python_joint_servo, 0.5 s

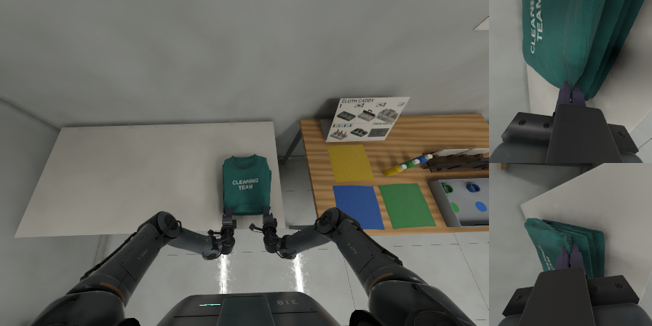R joints 34 12 -147 67 53 -66 -170, 305 -125 77, 77 0 -63, -63 0 -77, 7. L joints 35 7 -147 65 45 -71 16, 305 87 77, 78 2 -63, -63 0 -78, 7. Torso joints 741. Base. Camera 216 -2 1048, 36 -1 -93, -3 -100 0
right.servo_j([0.596, 0.209, -2.564, 1.172, 0.920, -1.150, -2.975])
right.gripper.move(0.007)
left.servo_j([0.603, 0.119, -2.565, 1.139, 0.789, -1.232, 0.278])
left.gripper.move(0.007)
torso.move(0.741)
base.move(0.000, 0.000, 0.000)

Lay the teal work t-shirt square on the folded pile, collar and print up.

right.servo_j([0.595, 0.214, -2.569, 1.206, 0.925, -1.163, -2.984])
right.gripper.move(0.005)
left.servo_j([0.587, 0.156, -2.536, 1.185, 0.846, -1.198, 0.196])
left.gripper.move(0.004)
